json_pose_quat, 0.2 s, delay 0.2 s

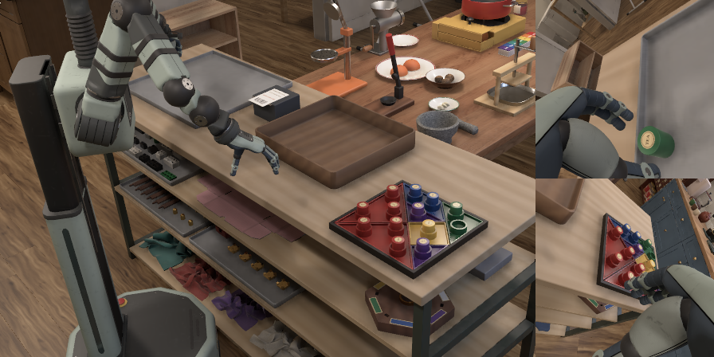R 434 -359 203, 0 0 -100, 100 0 0, 81, tips 13 -10 103, 18 89 104, 3 90 105, -11 90 102. L 240 805 60, 0 -1 -100, -33 -94 1, 49, tips 12 -8 105, 20 -70 105, 5 -70 105, -8 -34 55. Base. Camera 360 -1739 1039, 6 85 -53, 99 -13 -9
{"right": {"position": [0.434, -0.359, 0.203], "rotation": [0.002, -0.707, -0.707, 0.001], "gripper": 0.081, "thumb": [0.013, -0.010, 0.103], "index": [0.018, 0.089, 0.104], "middle": [0.003, 0.090, 0.105], "ring": [-0.011, 0.090, 0.102]}, "left": {"position": [0.240, 0.805, 0.060], "rotation": [0.004, 0.986, -0.169, 0.003], "gripper": 0.049, "thumb": [0.012, -0.008, 0.105], "index": [0.020, -0.070, 0.105], "middle": [0.005, -0.070, 0.105], "ring": [-0.008, -0.034, 0.055]}, "base": [0.000, 0.000, 0.000]}

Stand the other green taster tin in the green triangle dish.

{"right": {"position": [0.433, -0.358, 0.203]}, "left": {"position": [0.245, 0.805, 0.051], "rotation": [0.003, 0.985, -0.173, -0.003], "gripper": 0.039, "thumb": [0.012, -0.013, 0.105], "index": [0.020, -0.065, 0.105], "middle": [0.005, -0.065, 0.105], "ring": [-0.009, -0.034, 0.055]}}
